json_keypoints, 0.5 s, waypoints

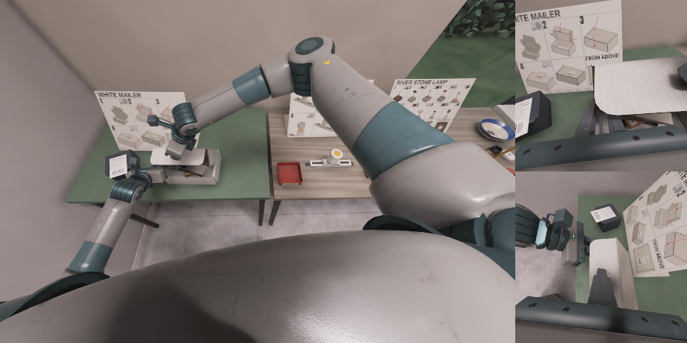R 550 243 220, 19 50 -85, 94 -35 0, 0. L 611 339 112, 81 -12 -58, -13 -99 2, 20. Base. Camera 119 -9 783, 48 -9 -87, -18 -98 0
{"right": {"points": [527.7, 183.6, 321.8, 541.1, 246.9, 220.3, 559.8, 239.9, 220.3]}, "left": {"points": [513.9, 352.5, 181.4, 608.3, 318.6, 112.7, 613.5, 358.4, 111.8]}, "base": [0.0, 0.0, 0.000]}

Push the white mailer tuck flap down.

{"right": {"points": [529.4, 183.5, 320.1, 542.9, 246.5, 218.4, 561.6, 239.5, 218.5]}, "left": {"points": [477.2, 392.2, 214.9, 554.1, 359.0, 126.6, 558.6, 398.9, 124.7]}}
